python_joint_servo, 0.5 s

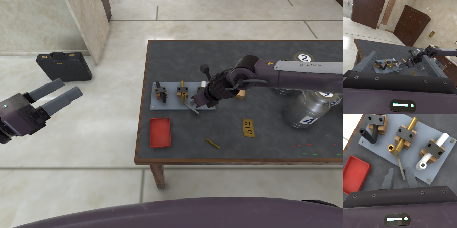R joints 88 47 -114 99 -36 -12 -73, 559 -147 90, 40 28 -87, 50 -87 -6, 26. L joints -17 21 46 141 -71 13 -102, 413 211 370, 69 -72 -7, -64 -66 40, 110. Torso joints 776. Camera 124 -6 674, 54 -5 -84, -9 -100 0
right.servo_j([1.532, 0.827, -1.986, 1.732, -0.633, -0.215, -1.268])
right.gripper.move(0.026)
left.servo_j([-0.301, 0.358, 0.798, 2.453, -1.242, 0.219, -1.775])
left.gripper.move(0.110)
torso.move(0.776)

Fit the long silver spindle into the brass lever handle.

right.servo_j([1.510, 0.807, -2.034, 1.657, -0.542, -0.118, -1.538])
